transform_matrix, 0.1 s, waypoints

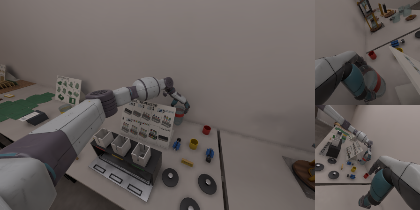R 578 -421 364, 13 22 -97, 49 83 26, 60, tips 21 3 153, 21 112 154, 8 55 93. L 895 142 163, 1 0 -100, -26 97 0, 82, tips 22 -8 153, 30 -109 155, 6 -110 155. Base. Camera 199 35 681, 76 33 -56, 39 -92 0
right matrix: -0.864 0.487 0.126 0.578 0.504 0.834 0.224 -0.421 0.004 0.257 -0.966 0.364; gripper: 0.060; thumb: 0.021 0.003 0.153; index: 0.021 0.112 0.154; middle: 0.008 0.055 0.093
left matrix: -0.966 -0.260 0.006 0.895 -0.260 0.966 -0.003 0.142 -0.006 -0.004 -1.000 0.163; gripper: 0.082; thumb: 0.022 -0.008 0.153; index: 0.030 -0.109 0.155; middle: 0.006 -0.110 0.155
base: 0.000 0.000 0.000

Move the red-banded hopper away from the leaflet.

right matrix: -0.864 0.487 0.127 0.577 0.504 0.835 0.224 -0.421 0.003 0.257 -0.966 0.364; gripper: 0.061; thumb: 0.021 0.004 0.153; index: 0.021 0.113 0.154; middle: 0.008 0.055 0.092
left matrix: -0.966 -0.259 0.008 0.887 -0.260 0.966 -0.002 0.197 -0.007 -0.004 -1.000 0.203; gripper: 0.067; thumb: 0.022 -0.026 0.153; index: 0.030 -0.097 0.155; middle: 0.006 -0.102 0.154
base: 0.000 -0.001 -0.001
